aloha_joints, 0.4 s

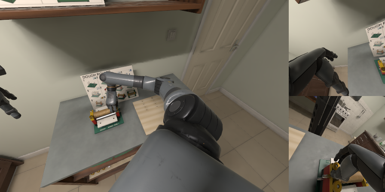R joints 37 53 -36 83 100 -95 -97, 518 -272 132, 0 0 -100, -56 83 0, 30, tips 17 23 124, 26 70 124, 6 70 124, -13 40 66. L joints 92 57 -67 92 -107 79 -124, 605 58 430, 0 0 -100, -100 0 0, 96, tips 17 13 122, 29 -106 123, 6 -107 125, -18 -107 121. Torso joints 756. Base. Head -53 47. Camera 99 -64 710, 41 -54 -73, -80 -61 0
[1.607, 1.002, -1.168, 1.606, -1.874, 1.381, -2.165, 1.00, 0.017, 0.013, 0.122, 0.029, -0.106, 0.123, 0.006, -0.107, 0.125, -0.018, -0.107, 0.121, 0.645, 0.932, -0.637, 1.452, 1.749, -1.659, -1.697, 0.31, 0.017, 0.023, 0.124, 0.026, 0.070, 0.124, 0.006, 0.070, 0.124, -0.013, 0.040, 0.066, 0.756, 0.000, 0.000, 0.000, -0.920, 0.820]

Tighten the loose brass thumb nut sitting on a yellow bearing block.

[1.607, 1.002, -1.168, 1.604, -1.873, 1.381, -2.165, 1.00, 0.017, 0.013, 0.122, 0.029, -0.106, 0.123, 0.006, -0.107, 0.125, -0.018, -0.107, 0.121, 0.728, 0.874, -0.702, 1.373, 1.716, -1.796, -1.906, 0.31, 0.017, 0.023, 0.123, 0.026, 0.070, 0.124, 0.006, 0.069, 0.125, -0.013, 0.040, 0.066, 0.756, 0.000, 0.000, 0.000, -0.920, 0.820]
